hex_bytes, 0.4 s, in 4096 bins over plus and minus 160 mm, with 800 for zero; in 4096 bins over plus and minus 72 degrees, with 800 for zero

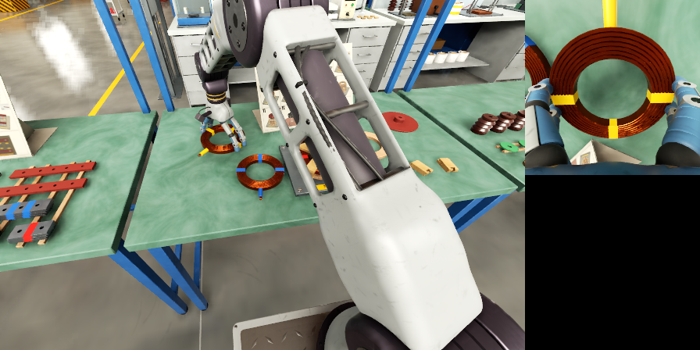R -144 472 642, 0 100 1, -81 -1 58, 126, tips 19 -82 141, 18 82 141, -18 82 141, -18 -82 141. Base. Camera 1373, 0 72 69, 100 0 0

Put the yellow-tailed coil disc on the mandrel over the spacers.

6AC4585CC7FC8056F4000800800800800800800800800800800800800800800800
